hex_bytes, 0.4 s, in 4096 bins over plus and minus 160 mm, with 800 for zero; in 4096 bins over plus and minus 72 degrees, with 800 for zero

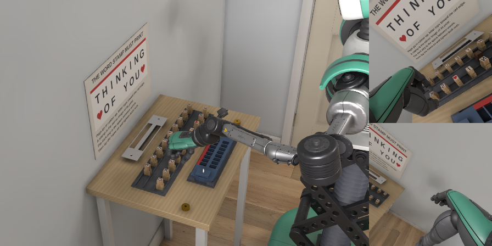R 243 661 1635, 0 100 0, -93 0 38, 96, tips 15 -12 123, 21 106 124, 4 106 125, -13 107 122, -28 104 102. L -21 1014 1159, -15 99 6, 91 17 -38, 11, tips 15 -28 125, 15 -64 125, 6 -44 75, -10 -40 66, -22 -39 60. Base. Camera 1939, 0 60 80, 100 0 0

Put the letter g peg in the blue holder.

8008008008008008000008008008008008008008008008008008008008008008005136D79367FA801802E35800800800800800800800800800800800800800800800800800800
